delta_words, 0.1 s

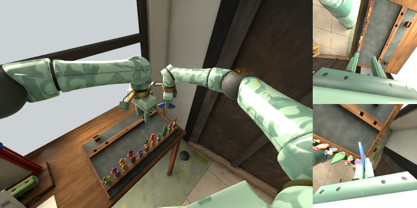R 62 504 512, -1 100 1, 8 -1 100, 5. L -56 386 329, -1 100 0, -72 -1 69, 37. Base. Camera 689, 0 69 72, 100 0 0

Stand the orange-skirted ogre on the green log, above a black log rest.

R left 2 up 1 near 1 tipaway 0 close 4 L left 2 near 1 tipaway 0 B496484478
